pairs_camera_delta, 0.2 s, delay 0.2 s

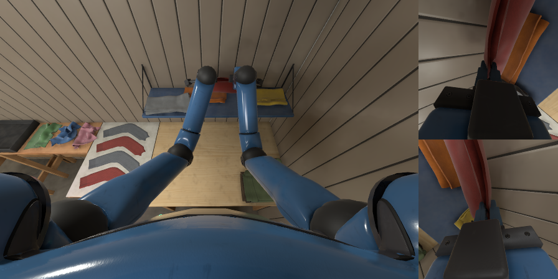R 138 -314 738, 0 -34 94, 0 -94 -34, 12. L -9 -313 739, 0 -34 94, 0 94 34, 10. Base. Head 0 58. Camera 968, 0 -53 -85

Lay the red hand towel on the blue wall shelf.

R: position x=+0 y=+32 z=+28 rotation rx=-1.1 ry=-0.3 rz=-0.4 grip=-5 | L: position x=+0 y=+32 z=+28 rotation rx=-0.5 ry=+0.0 rz=-0.1 grip=-4 | base forward=+0 left=+0 turn_left=+0.0
